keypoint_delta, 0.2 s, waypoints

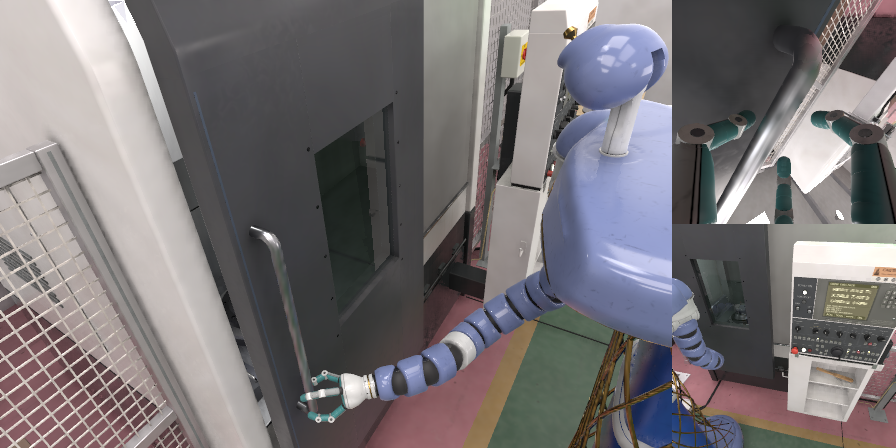R -182 999 690, -99 10 -8, 8 0 -100, 70, tips 0 -44 147, 37 21 147, -37 21 147. Camera 2113, -6 55 83, 99 11 0

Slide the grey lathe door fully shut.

R542502504499496503501497494t500500500i500500500m500500500
